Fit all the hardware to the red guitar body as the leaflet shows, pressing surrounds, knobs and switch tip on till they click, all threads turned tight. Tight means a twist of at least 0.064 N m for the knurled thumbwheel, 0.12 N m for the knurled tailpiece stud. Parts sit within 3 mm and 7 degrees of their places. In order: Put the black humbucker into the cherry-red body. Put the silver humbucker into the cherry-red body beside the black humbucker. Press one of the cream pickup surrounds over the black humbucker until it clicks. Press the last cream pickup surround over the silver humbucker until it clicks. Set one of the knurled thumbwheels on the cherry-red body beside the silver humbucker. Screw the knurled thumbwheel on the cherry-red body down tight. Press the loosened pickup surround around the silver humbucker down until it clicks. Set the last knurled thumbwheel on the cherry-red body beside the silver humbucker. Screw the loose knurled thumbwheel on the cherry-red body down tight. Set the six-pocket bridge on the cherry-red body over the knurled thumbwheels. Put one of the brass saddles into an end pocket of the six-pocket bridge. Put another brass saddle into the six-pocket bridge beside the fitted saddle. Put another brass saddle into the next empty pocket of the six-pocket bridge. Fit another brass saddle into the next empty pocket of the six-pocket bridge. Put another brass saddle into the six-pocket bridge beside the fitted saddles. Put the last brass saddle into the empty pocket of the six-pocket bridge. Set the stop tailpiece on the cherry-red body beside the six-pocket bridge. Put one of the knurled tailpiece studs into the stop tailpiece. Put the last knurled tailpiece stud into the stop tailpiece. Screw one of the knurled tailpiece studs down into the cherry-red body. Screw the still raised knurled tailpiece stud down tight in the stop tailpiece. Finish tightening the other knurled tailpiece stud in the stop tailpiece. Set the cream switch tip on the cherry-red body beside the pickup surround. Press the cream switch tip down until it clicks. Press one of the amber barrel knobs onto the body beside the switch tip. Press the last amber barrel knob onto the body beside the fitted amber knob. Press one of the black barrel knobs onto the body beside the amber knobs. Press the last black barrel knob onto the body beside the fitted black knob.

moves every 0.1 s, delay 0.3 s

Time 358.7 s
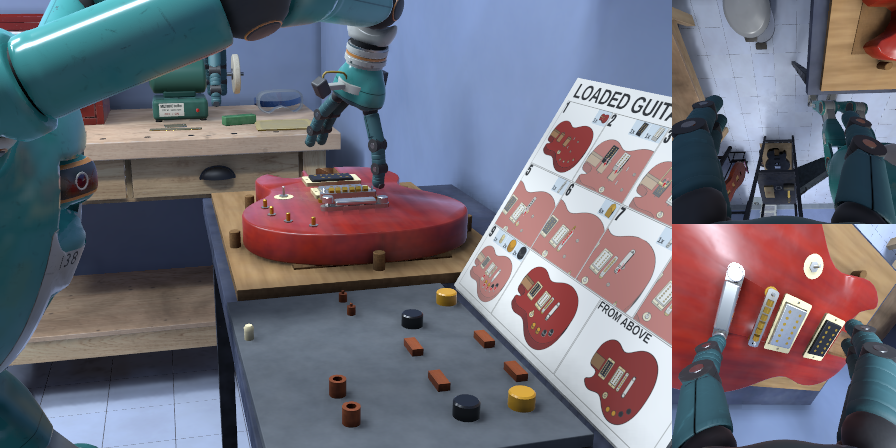C517 R497562537480596521432471567126t500425645i512574646m488574646e472504461 L440548616501600501513501401126t500575645i512426647m488426647e371510638

R493500469500447501500e501500494
R499500469499447501500e500499495
R506500471499446501500e500500495
R511500473499446501500
R515499477499447501500
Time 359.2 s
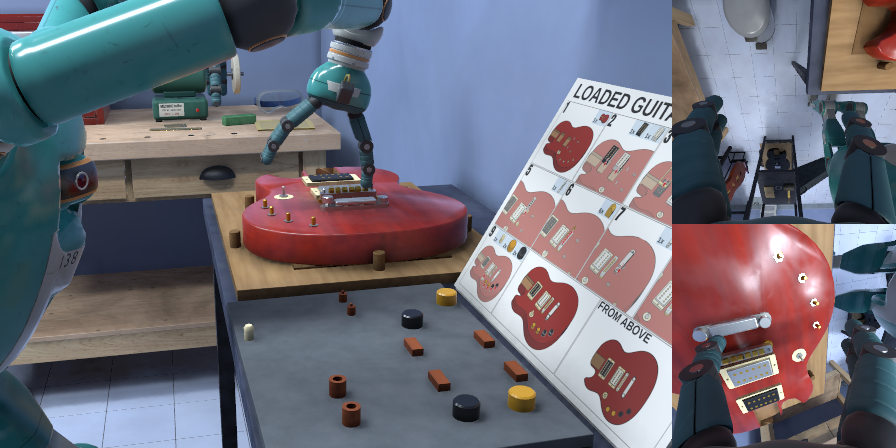C517 R488562520472596494406471479126t500425645i512574646m488574646e473506457 L440548616501600501513501401126t500575645i512426647m488426647e371510638

R520500482499447501500e497492496
R523500488500446501500e497490498
R524500494500446501500e499496496
R524500500499447501500
R524500506500447501500
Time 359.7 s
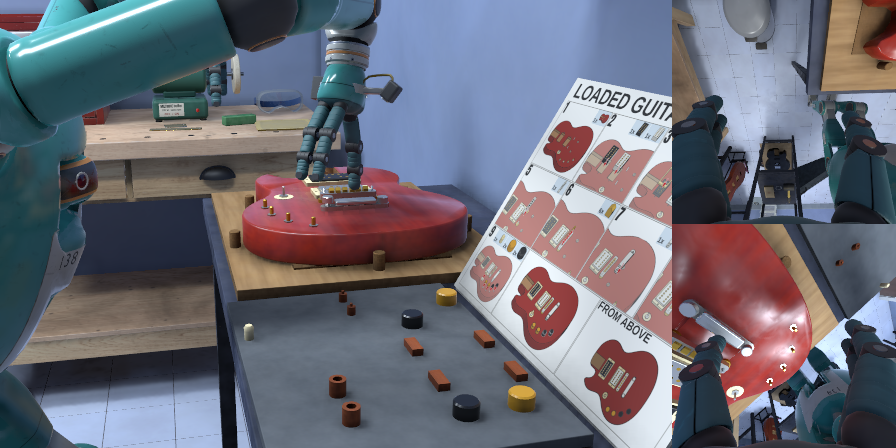C517 R495562506490596473467471410126t500425645i512574646m488574646e473505454 L440548616501600501513501401126t500575645i512426647m488426647e371510638

R522500512500446501500
R518500517500446500500
R514501521500447500500
R509501525500447501500
R504501528500446501500
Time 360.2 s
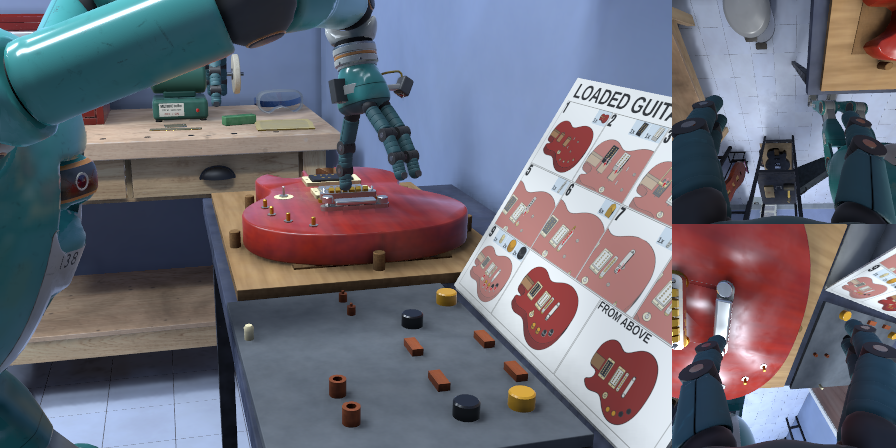C517 R509562508518596477559471425126t500425645i512574646m488574646e473505452 L440548616501600501513501401126t500575645i512426647m488426647e371510638

R498501530500446501500
R492501529500447501500
R485500528500447501500
R480501526500447501500
R476500522500449500500
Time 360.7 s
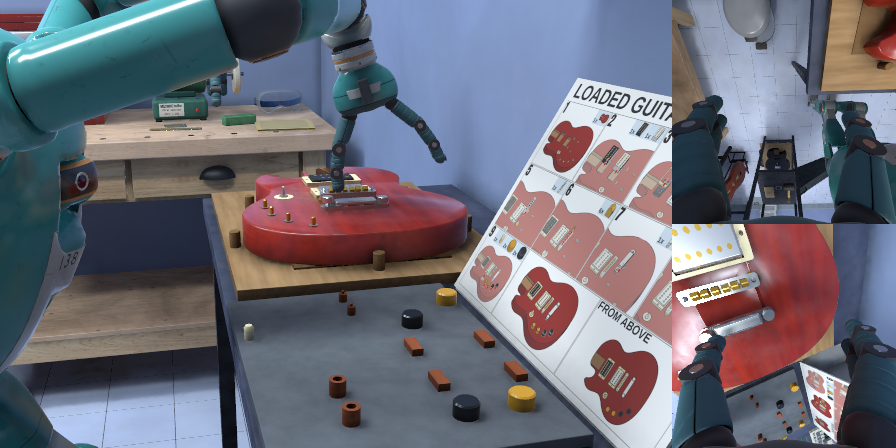C517 R513562522529596503595471509126t500425645i512574646m488574646e475509450 L440548616501600501513501401126t500575645i512426647m488426647e371510638

R478500515500460500500
R484500509500473500500
R492501504500486501500
hold
hold
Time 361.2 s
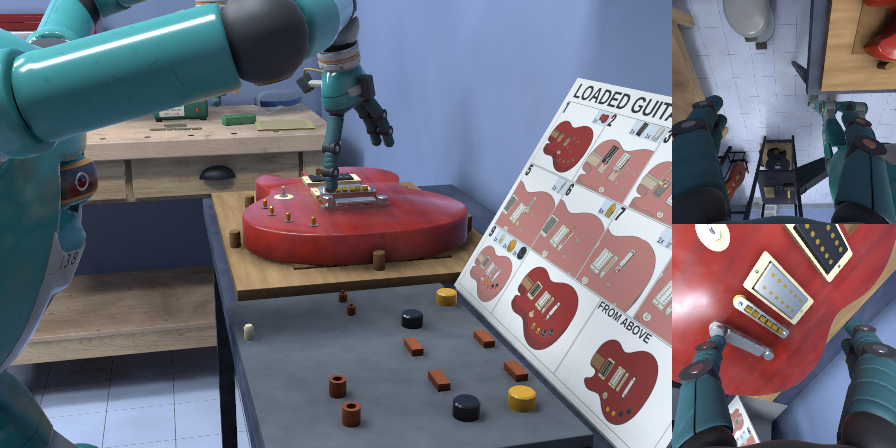C517 R502562535516596525550471581126t500425645i512574646m488574646e477514449 L440548616501600501513501401126t500575645i512426647m488426647e371510638

hold
R499508499
R501515498500504500500
R511512491500524500500
R520510481500546499500t500501501
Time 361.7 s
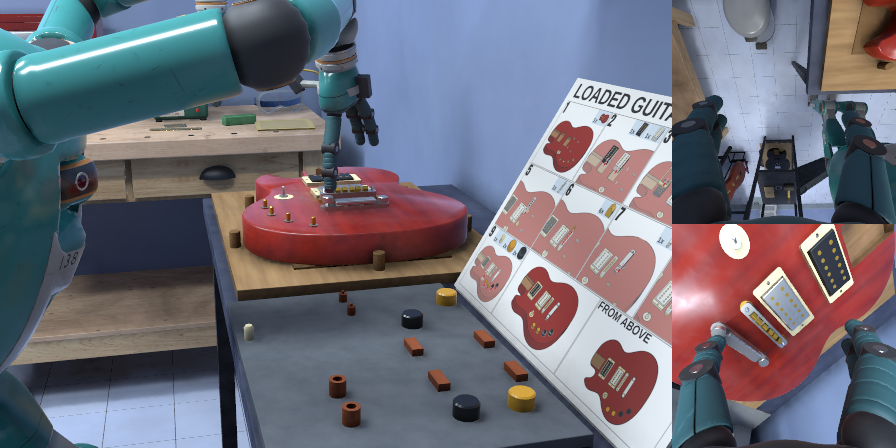C517 R500562536512596527540471587126t500425645i512574646m488574646e477515449 L440548616501600501513501401126t500575645i512426647m488426647e371510638

R521509473501557498500e497488494
R516508468501560497500t500499500
R509509466501559497500
R502508465501559496500t500497499
R494508466500559496500
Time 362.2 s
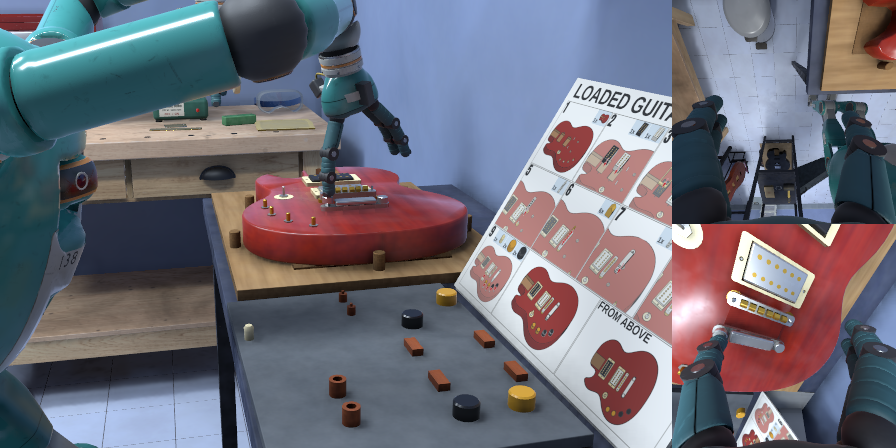C517 R506564529523596514581473553126t500427646i512574646m488574646e476512449 L440548616501600501513501401126t500575645i512426647m488426647e371510638

R487508468499559496500
R480508471499559496500t500496499e498493501
R475508476498559497500
R470508483497559497500
R467508491496559498500t500496498
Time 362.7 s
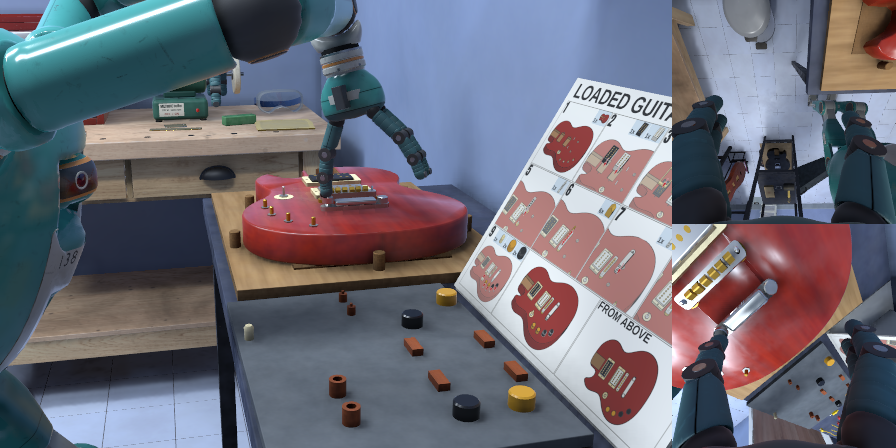C517 R506564511523597487584474452126t500427646i512574646m488574646e475508447 L440548616501600501513501401126t500575645i512426647m488426647e371509638

R465508498496559499500e499497508
R466508505496559499500e498495509
R468508512496558500500t500495498
R472508519496558501500
R477507525496559502500
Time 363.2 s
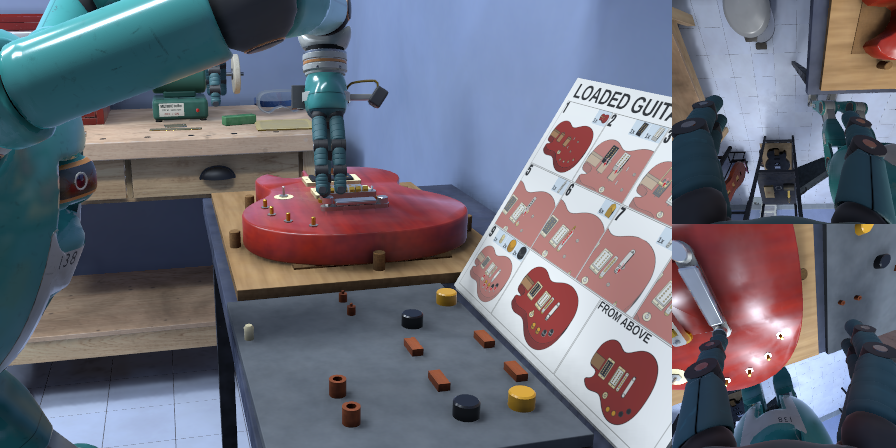C517 R490565503498597475495475403126t500426646i512574646m488574646e474505446 L440548616501600501513501401126t500575645i512426647m488426647e371510638

R483508529497559502500e499498510
R490508532498559502500e498496509
R498507533499559503500t500496497e498495510
R506507533499559503500
R513507531500559503500t500497498
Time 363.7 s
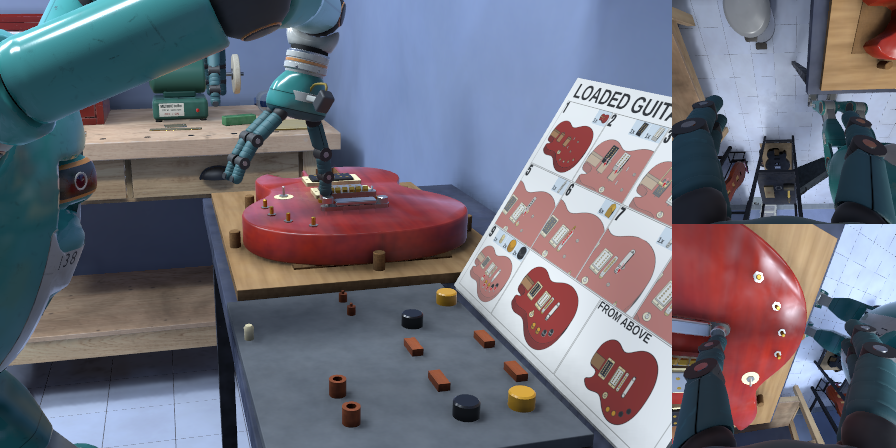C517 R475565514476597490412474460126t500425646i512574646m488574646e473502448 L439548616501600501513501401126t500575645i512426647m488426647e371510638

R519507527501559502500
R525507522501559502500
R530506516502559502500
R531505510502555502500t500498500
R520499503502535502500
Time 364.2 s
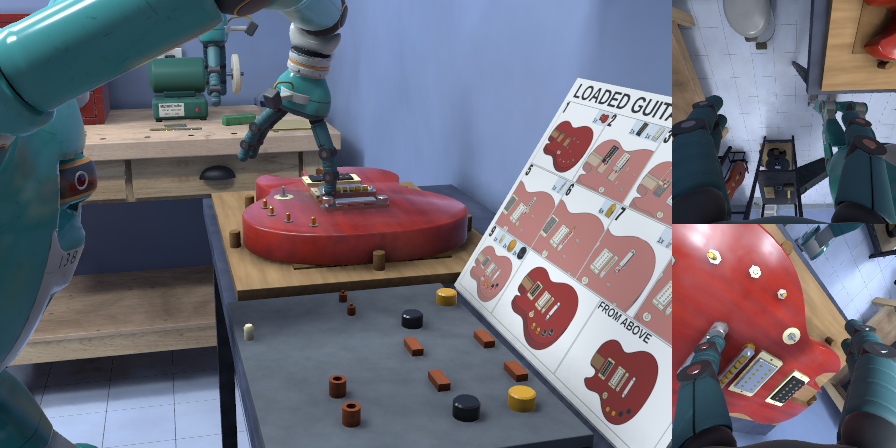C517 R478565532480596518424473559126t500424644i512574646m488574646e470496452 L439548616501600501513501401126t500575645i512426647m488426647e371510638

R506492499502510502500
R488491496502479501500
R475496492501455501500t500502501
R471500485500444501500t500503501e510517494
R475500479500442501500e507513495
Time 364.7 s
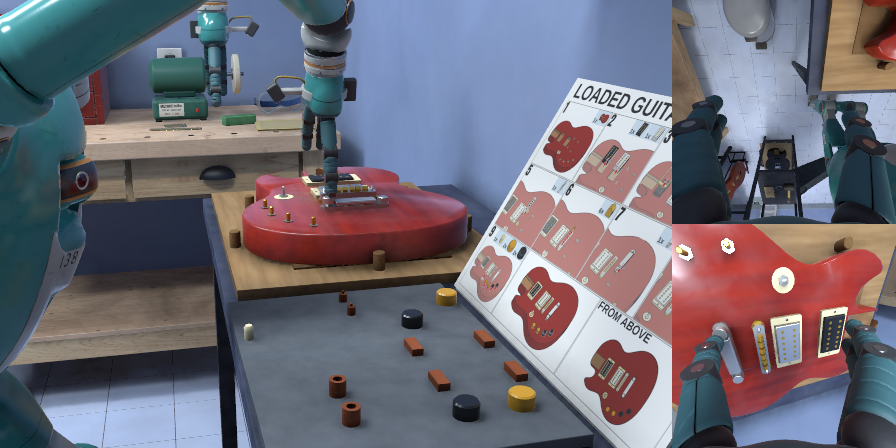C517 R489563538495596528482472594126t500422644i512574646m488574646e466491454 L440549616501600501513501401126t500575645i512426647m488426647e371510638

R480501474499441501500
R486500470499441502500
R493499468499442502500
R500500467500442501500
R507500468500442501500
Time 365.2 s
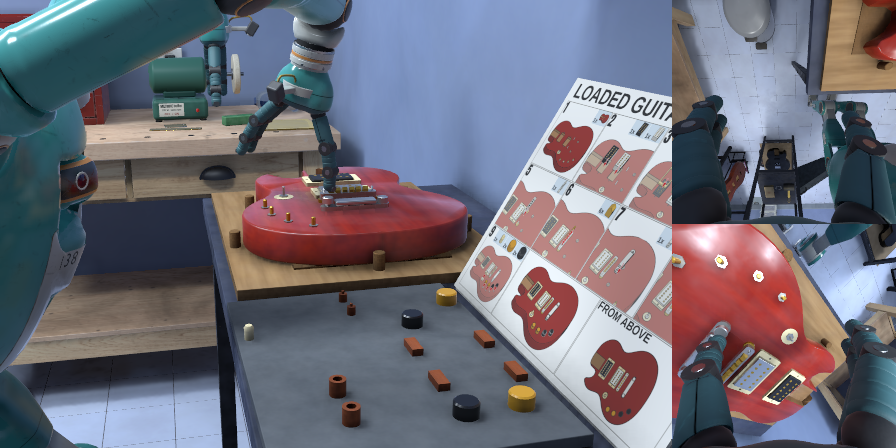C517 R476562528474596512412471537126t500425645i512574646m488574646e471498451 L440548616501600501513501401126t500575645i512426647m488426647e371510638

R514500470499442501500e502505499
R521500474499442501500e501503498
R526500480499442501500e501503499
R530500486500442501500
R532501492500442501500
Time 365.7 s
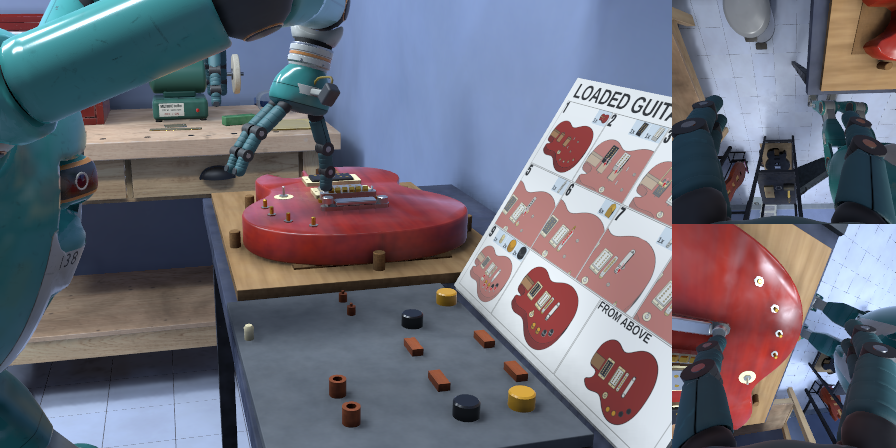C517 R477562510478596482426471439126t500425645i512574646m488574646e473503449 L440548616501600501513501401126t500575645i512426647m488426647e371510638

R532500499500442500500
R532500507499441500500
R531499514499441500500e501503500
R527501519500442501500e501502499
R522501524500442501500
